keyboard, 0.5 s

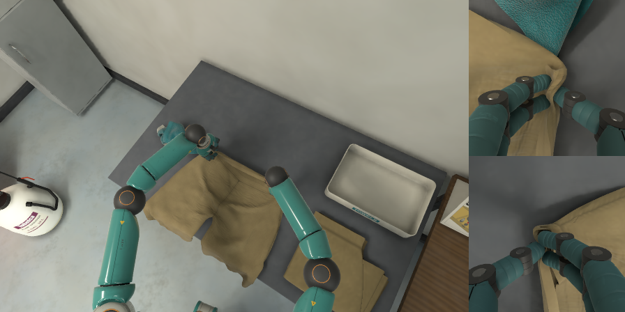R 64 1118 332, 10 98 15, -53 18 -83, 0, tips 0 -11 144, 12 -1 146, -12 2 146. L -201 1120 495, 9 99 14, 53 -17 83, 0, tips 0 13 145, 12 -4 147, -12 -3 146. Base. Camera 1170, -9 92 39, 99 10 0

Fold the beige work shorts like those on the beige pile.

B 21 -4 0.0
